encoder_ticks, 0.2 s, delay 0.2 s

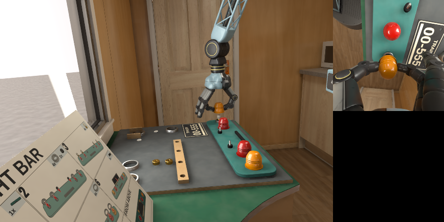R joints 16 34 -9 121 10 26 -51, 569 -219 86, 1 0 -100, 95 32 0, 38, tips 0 -33 157, 30 97 176, 0 28 160, -30 94 177. Torso joints 591. Base. Camera 550 847 381, 24 -94 -26, -97 -22 -9
2232,2430,1951,3420,2167,2345,1463,38,0,-33,157,30,97,176,0,28,160,-30,94,177,591,0,0,2048

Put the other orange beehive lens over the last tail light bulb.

2234,2441,1955,3420,2169,2334,1462,23,0,-26,154,30,97,176,0,16,156,-30,94,177,591,0,0,2048
